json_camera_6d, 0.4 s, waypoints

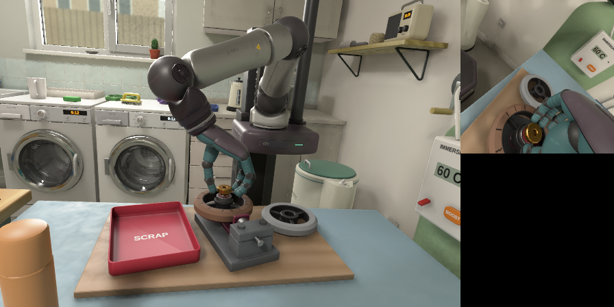R -11 68 591, -8 96 28, 97 2 23, 34, tips 15 23 125, 21 71 125, 3 71 125, -13 71 121, -28 73 109. Camera 330, 7 -96 -28
{"arm": {"position": [-0.011, 0.068, 0.591], "rotation": [-0.215, -0.287, 0.933, 0.973, 0.015, 0.229], "gripper": 0.034, "thumb": [0.015, 0.023, 0.125], "index": [0.021, 0.071, 0.125], "middle": [0.003, 0.071, 0.125], "ring": [-0.013, 0.071, 0.121], "little": [-0.028, 0.073, 0.109]}}

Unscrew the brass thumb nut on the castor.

{"arm": {"position": [-0.012, 0.068, 0.591], "rotation": [0.731, -0.136, 0.669, 0.679, 0.253, -0.690], "gripper": 0.034, "thumb": [0.015, 0.023, 0.125], "index": [0.021, 0.071, 0.125], "middle": [0.003, 0.072, 0.125], "ring": [-0.013, 0.071, 0.121], "little": [-0.028, 0.073, 0.109]}}
